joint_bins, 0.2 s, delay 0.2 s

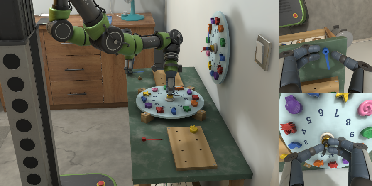R joints -35 24 60 -34 -113 -52, 496 -4 68, -1 -7 -100, 14 99 -7, 7, tips 0 -12 128, 12 14 132, -12 12 130. L joints 25 -17 97 -40 -56 -113, 339 412 5, 2 6 -100, 25 97 7, 26, tips 0 22 130, 12 -21 131, -12 -21 131. Torso joints 746. Base. Camera 277 -1315 728, 6 89 -44, 100 -7 -1

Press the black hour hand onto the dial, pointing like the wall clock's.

128 128 128 128 128 128 51 128 128 128 128 128 128 128 128 128 128 128 128 128 128 128 52 128 128 128 128 128 128 128 128 128 128 128 128 128
